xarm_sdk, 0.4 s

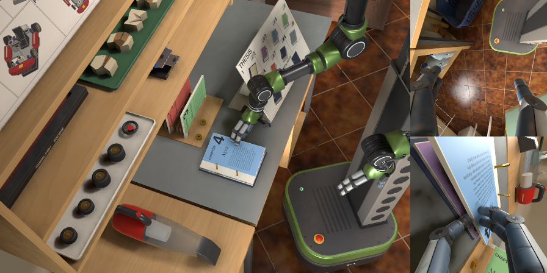R 484 -94 48, 62 45 -64, 50 41 77, 4, tips 0 -14 146, 12 7 144, -12 7 144. L 136 222 118, 28 1 -96, -96 -3 -28, 126, tips 0 75 145, 12 -74 147, -12 -74 147. Base. Camera 670 799 1485, -4 -55 -84, -98 19 -8
right.set_servo_cartesian([484.0, -94.0, 48.2, 129.9, 1.8, 127.2])
right.set_gripper_position(29)
right.move_thumb(0.0, -14.2, 146.3)
right.move_index(11.5, 7.0, 144.1)
right.move_middle(-11.5, 7.4, 143.7)
left.set_servo_cartesian([135.7, 222.3, 118.4, -163.8, 0.1, -88.1])
left.set_gripper_position(850)
left.move_thumb(0.0, 75.2, 145.4)
left.move_index(11.5, -74.1, 146.5)
left.move_middle(-11.5, -74.1, 146.5)
base.move(0.0, 0.0, 0.0)

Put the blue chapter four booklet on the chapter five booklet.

right.set_servo_cartesian([480.1, -100.7, 43.8, 131.4, 1.1, 127.3])
right.set_gripper_position(38)
right.move_thumb(0.0, -15.8, 146.3)
right.move_index(11.5, 8.8, 144.5)
right.move_middle(-11.5, 8.8, 144.1)
left.set_servo_cartesian([136.3, 222.3, 118.4, -163.9, 0.1, -88.1])
